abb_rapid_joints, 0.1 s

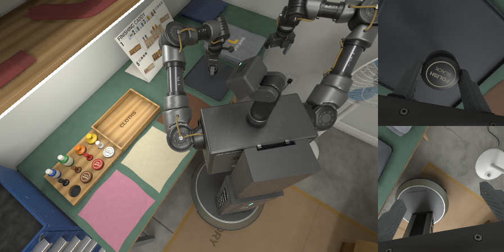R joints -48 145 63 108 -78 32 153, 502 -260 190, 0 0 -100, 10 -100 0, 110. L joints 116 -1 -114 83 -70 28 -116, 553 43 92, 0 0 -100, -94 33 0, 53. Torso joints 588. Base. Camera -226 268 958, 45 -3 -89, -15 -99 -4
T_ROB_R: MoveAbsJ [-47.7,144.5,63.2,108.2,-78.3,31.6,152.7], vmax, fine, tool0;
T_ROB_R: g_MoveTo 110.0;
T_ROB_L: MoveAbsJ [116.2,-0.5,-114.0,83.5,-69.8,28.1,-115.9], vmax, fine, tool0;
T_ROB_L: g_MoveTo 52.8;
Set_torso [588.4];
Set_base [0.0,0.0,0.0];

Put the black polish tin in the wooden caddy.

T_ROB_R: MoveAbsJ [-47.7,144.7,63.2,108.1,-78.3,31.7,152.8], vmax, fine, tool0;
T_ROB_L: MoveAbsJ [116.2,-0.3,-114.0,83.7,-69.8,28.0,-116.0], vmax, fine, tool0;
T_ROB_L: g_MoveTo 47.2;
Set_base [0.0,0.0,0.6];
